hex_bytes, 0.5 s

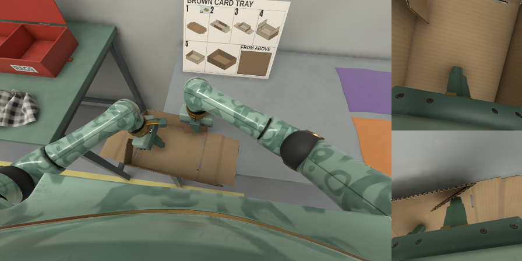R 5 572 298, 0 100 -1, 98 0 -21, 0. L -134 603 248, 35 94 -6, -21 2 -98, 0. Base. Head 7 63. Camera 1400, 0 89 45, 100 0 0

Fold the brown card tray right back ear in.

71F92A804800800800FFF800800800800800800FF8800800800800800
